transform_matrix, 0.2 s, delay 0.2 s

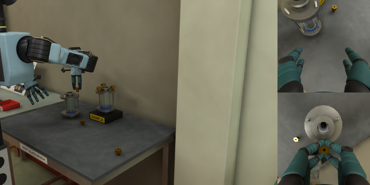R 510 -29 191, 0 0 -100, 79 61 0, 0, tips 19 -3 130, 19 9 130, -19 8 131, -19 -6 131. L 352 138 135, 18 -49 -85, -94 -35 1, 108, tips 19 62 131, 19 -62 131, -19 -62 131, -19 62 131. Base. Camera -738 -1191 617, 84 48 -27, 50 -87 0
right matrix: -0.610 0.792 0.002 0.510 0.792 0.610 -0.002 -0.029 -0.003 0.000 -1.000 0.191; gripper: 0.000; thumb: 0.019 -0.003 0.130; index: 0.019 0.009 0.130; middle: -0.019 0.008 0.131; ring: -0.019 -0.006 0.131
left matrix: 0.304 -0.935 0.181 0.352 -0.794 -0.354 -0.494 0.138 0.526 0.006 -0.850 0.135; gripper: 0.108; thumb: 0.019 0.062 0.131; index: 0.019 -0.062 0.131; middle: -0.019 -0.062 0.131; ring: -0.019 0.062 0.131
base: 0.000 0.000 0.000

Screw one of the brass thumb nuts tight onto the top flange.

right matrix: -0.610 0.792 0.002 0.511 0.792 0.610 -0.002 -0.029 -0.003 0.001 -1.000 0.181; thumb: 0.018 0.004 0.127; index: 0.019 -0.004 0.125; middle: -0.019 -0.005 0.125; ring: -0.019 0.006 0.124
left matrix: 0.303 -0.935 0.181 0.352 -0.795 -0.354 -0.493 0.138 0.525 0.005 -0.851 0.135
